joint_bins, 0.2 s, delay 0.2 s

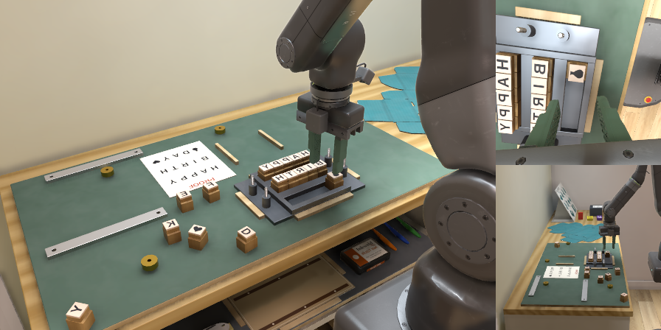R joints -3 27 114 0 39 80, 405 -48 94, 0 0 -100, -97 -23 0, 42. Torso joints 482. Base. Camera -143 423 528, 74 -42 -52, -51 -86 -3

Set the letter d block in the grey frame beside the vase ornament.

103 126 131 129 127 87 98 128 128 128 128
